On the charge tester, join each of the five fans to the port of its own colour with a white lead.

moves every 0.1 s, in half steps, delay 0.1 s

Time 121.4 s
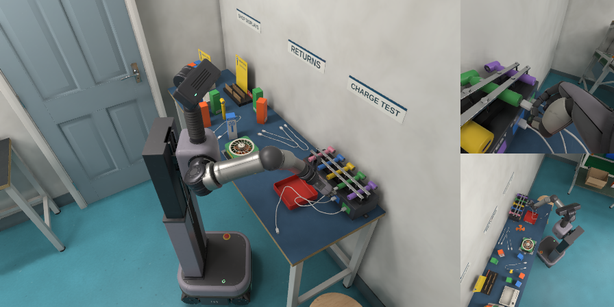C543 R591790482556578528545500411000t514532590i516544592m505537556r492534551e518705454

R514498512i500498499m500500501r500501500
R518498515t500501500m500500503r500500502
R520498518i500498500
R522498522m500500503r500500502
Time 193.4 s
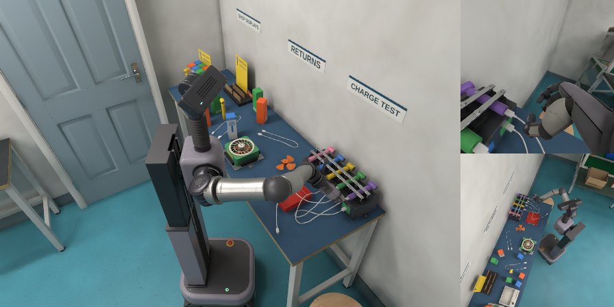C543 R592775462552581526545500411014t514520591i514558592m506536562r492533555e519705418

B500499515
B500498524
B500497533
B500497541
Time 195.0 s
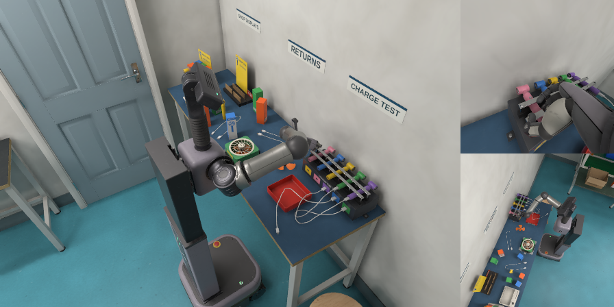C543 R577775547527581552589500454014t514520591i514558592m506536562r492533555e543705470

B501494587
B501494585
B500495582
B500495578
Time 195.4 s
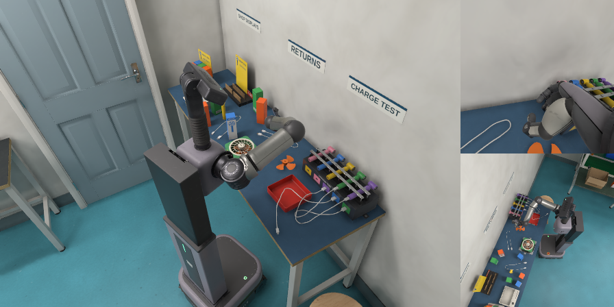C543 R557775576514581557597500477014t514520591i514558592m506536562r492533555e543705493

B501495574
B501495569
B501496563
B500496557
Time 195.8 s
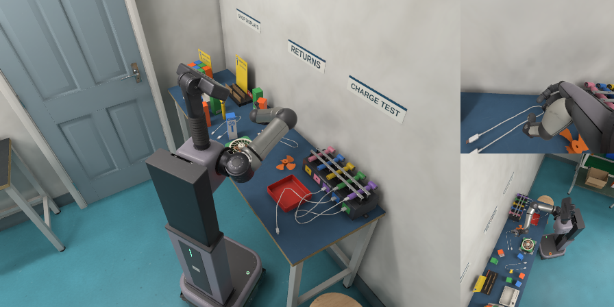C543 R534775597501581559600499498014t514520591i514558592m506536562r492533555e538705512

B500497551
B500497543
B500498535
B500498527
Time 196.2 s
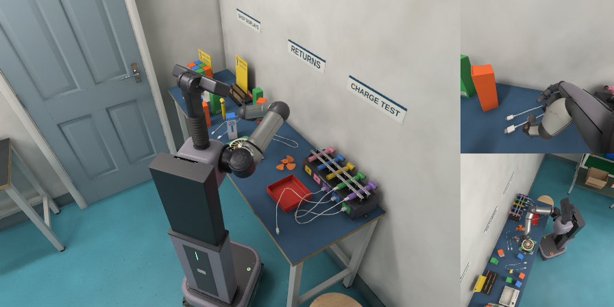C543 R515775608493581558599499513014t514520591i514558592m506536562r492533555e532705525

B500499519
B500499510
hold
hold
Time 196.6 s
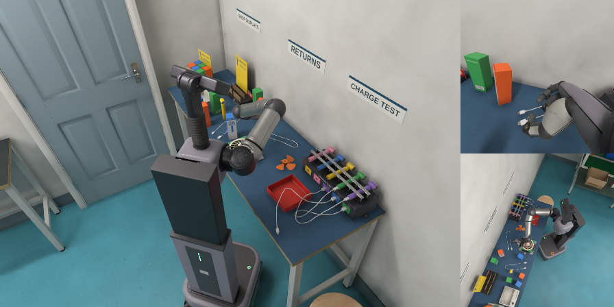C543 R508775611489581558598500519014t514520591i514558592m506536562r492533555e530705529

hold
hold
R508512502497488499500t501499500i500502500
R519526505495474499500
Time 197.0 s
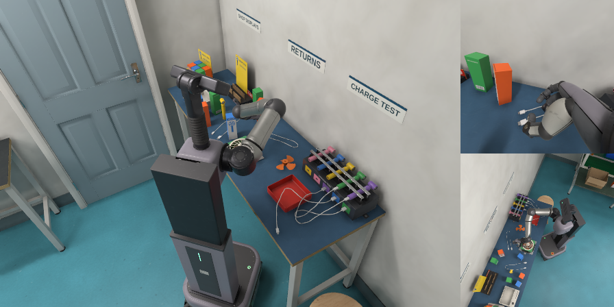C543 R508775611489581558598500519014t514520591i514558592m506536562r492533555e530705529

R531538505492462498500t500499500
R535542508491458496500
R536544507491456496500
R535546508491456496500
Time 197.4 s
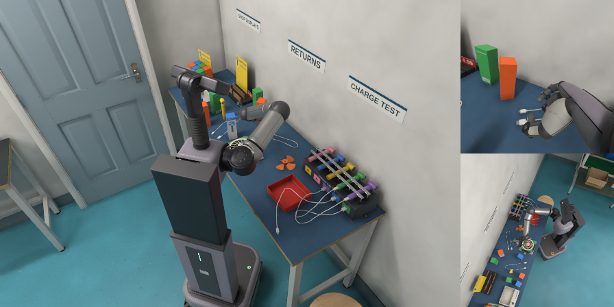C543 R512781612480584551593500537016t514520591i514560592m506536562r492533555e534707527

R536548509490454494500
R533552509490454494500
R532556511490456492500
R529564513490456492500
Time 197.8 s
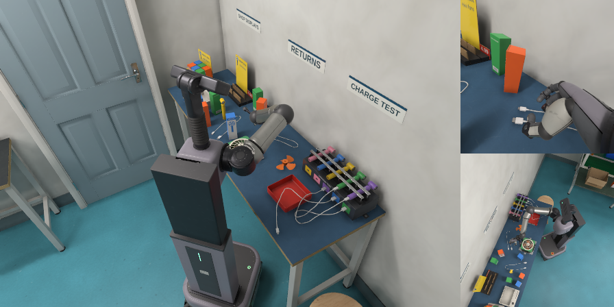C543 R518789613471587540581500559016t514520591i514560592m506536562r492533555e538710525

R524578514488458488500
R518588515488462488500
R513584513490470487500
R507570512491476489500
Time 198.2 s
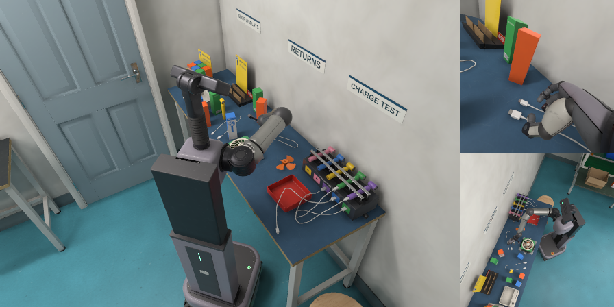C543 R522802615468591527565500576016t514520591i514560592m506536562r492533555e536715527

R502544508
R499522503
hold
hold
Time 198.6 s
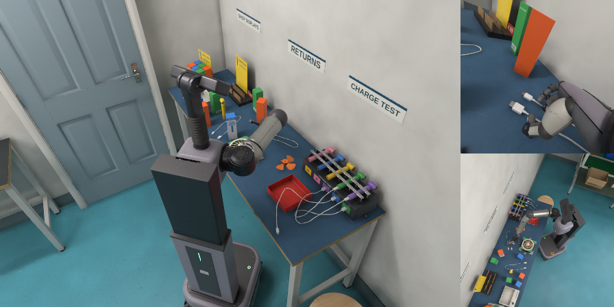C543 R522810616470593522559500581016t514520591i514560592m506536562r492533555e532720531

hold
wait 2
R486510508500496500500
R476524514500492500500
R468536516500488500500
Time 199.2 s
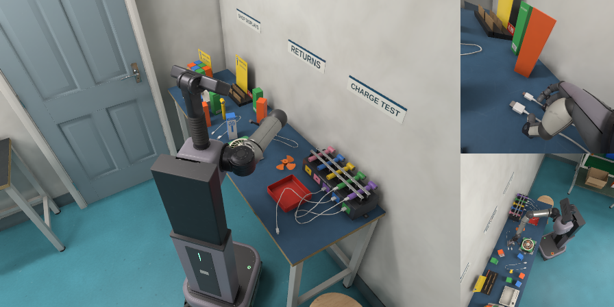C543 R522810617469593522558500581016t514520591i514560592m506536562r492533555e532721532

R469538511
R477534504502494499500
R484528496
R491518493
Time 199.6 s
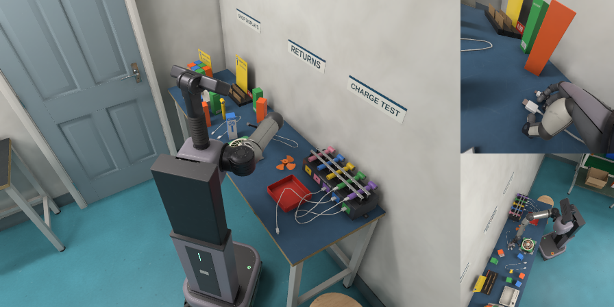C543 R517816619468593520554500584016t514520591i514560592m506536562r492533555e528726534

hold
hold
Rt500499500
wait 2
Rt500504500i500495500
R497498499
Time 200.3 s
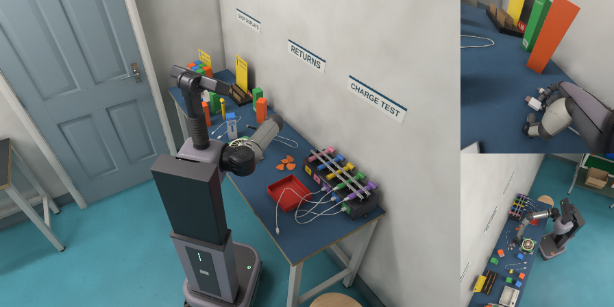C543 R517818618469593521554500584016t514520590i514560591m506536562r492533555e529729534

hold
Rt500503500i500495500
Ri500495500
Rt500502500
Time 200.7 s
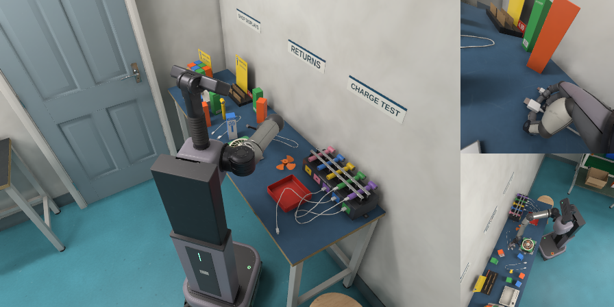C543 R517818618469593520554500584010t514523590i514555591m506536562r492533555e529729534

Rt500502500i500495500
Rt500503500i500495500
Rt500500499i500498499
Rt501502498i501497497m500500498r500500498
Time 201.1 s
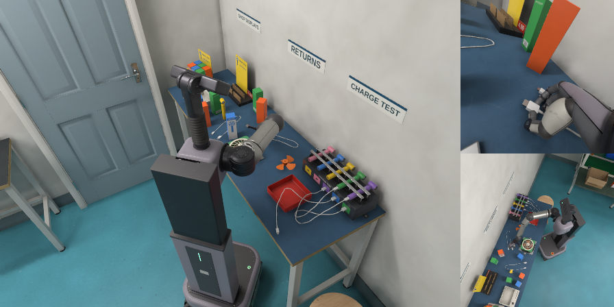C543 R517818618469593521554500584006t514525591i515550592m506536562r492533555e529729534

Rm500500497
Rt501505499i501496499r500500497
R499496498m500500497
Rm500500497r500500498
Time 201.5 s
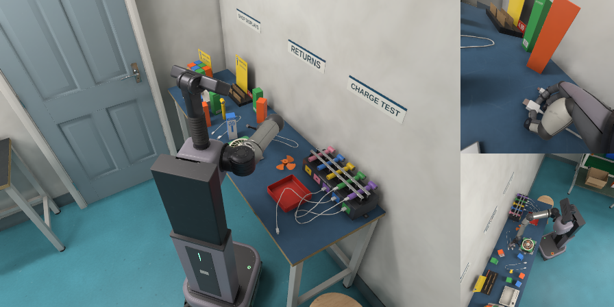C543 R517818618469593521554500584005t515525590i515550591m506536559r492534553e529729534

Ri500496498r500500498
R499484498t500506497i501493496m500500498r500500498e505488497
R499460498500502500500t501510495i502490494m500500498r500500498e508468493
R502430496500508500500t500511495i502489494m500500498r500501498e515446489
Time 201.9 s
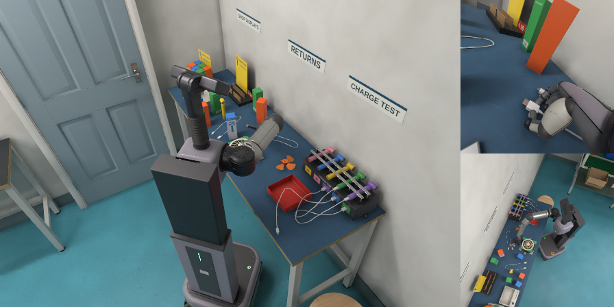C543 R517817618469593521554500584005t515526590i515550592m506536556r492534551e529728534

R508406493501518502500t501512495i502488494m500500498
R515394489501530502500m500501498r500501498
R520392486502540503500
R524396486502546503500r500501499
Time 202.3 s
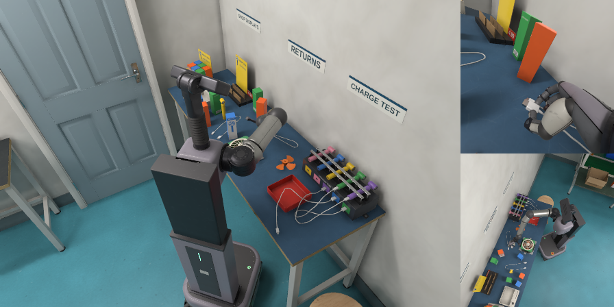C543 R519803617470592524563500578005t515526590i515550592m506537554r492535548e532719531

R524400486502550503500
R524402486501552502500
R524402486503552501500m500501499r500501499
R524400486503552501500
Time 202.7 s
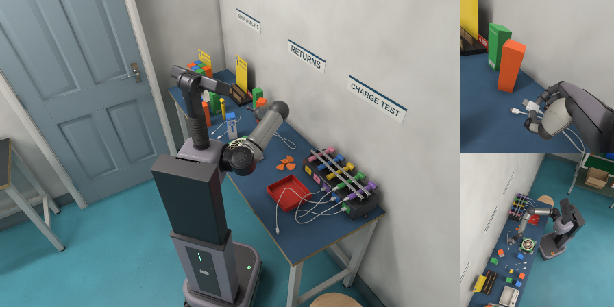C543 R523787616476591533581500558005t515526590i515550592m506537553r492535548e533707528

R526394485504550502500
R525384483504548502500
R522372482505546501500
R518362483504538500500
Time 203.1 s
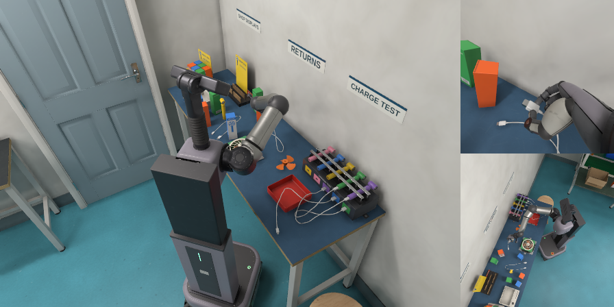C543 R528771614485590540594500534006t515526590i515550592m506538553r492536547e532698524

R513356483504528500500
R510352485503518501500
R505352485503506501500
R503352485503498501500
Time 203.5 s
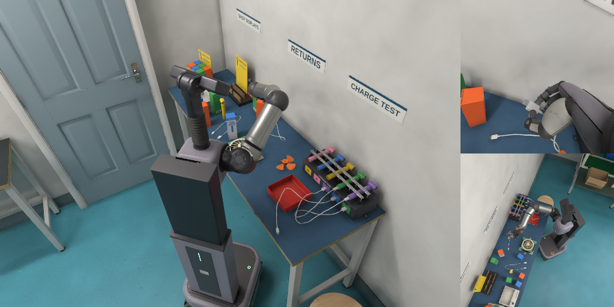C543 R531748611492589544598500519006t515526590i515550592m506538553r492536547e531688518

R499352487503492501500
R496352486503490501500
R496352486503488501500
R496352486503488501500
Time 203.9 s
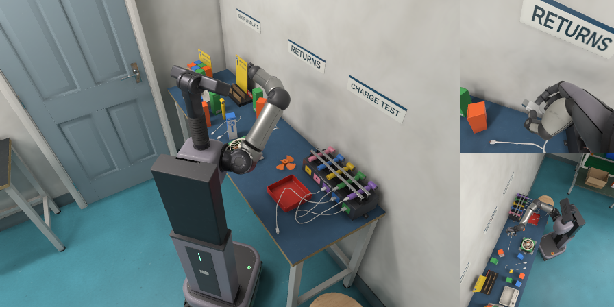C543 R531725609490589545597500522006t515526590i515550592m506538553r492536547e531681511

R496352486503488501500
R496352486504488500500
R495352487504488500500
R493354483504486500500
